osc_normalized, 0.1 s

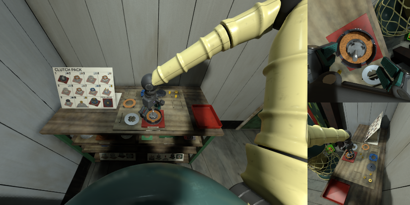R 554 -30 882, 0 0 -100, -64 76 0, 112. Base. Head -5 45. Camera 131 -9 1395, 71 -7 -71, -9 -100 0

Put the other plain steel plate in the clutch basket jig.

[0.010, 0.139, 0.001, 0.012, 0.009, 0.030, -1.00, 0.000, 0.000, 0.000, 0.000, 0.000]
